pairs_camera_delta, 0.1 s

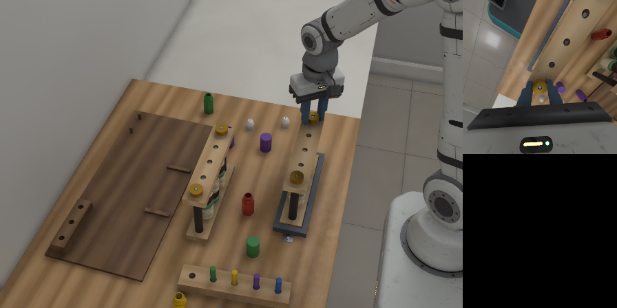R 188 -86 1352, 1 70 72, -94 25 -23, 28. Base. Camera 1082, -1 -69 -72

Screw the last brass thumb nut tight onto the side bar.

position x=+0 y=-1 z=-1 rotation rx=+0.0 ry=+4.1 rz=+4.3 grip=-28
